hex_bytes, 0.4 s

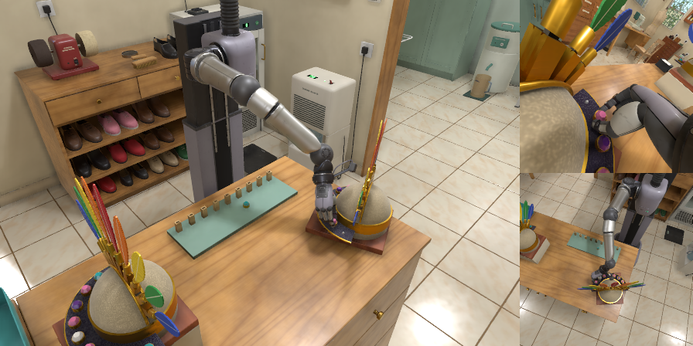R 213 759 806, 32 94 -12, -34 0 -94, 10, tips 12 23 104, 13 53 106, 6 37 56, -8 35 50. Base. Camera 839, -1 58 81, 100 1 0

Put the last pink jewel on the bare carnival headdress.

7EB81586D800800800FFF7F57EA8017F481F803800800800800800800800800800
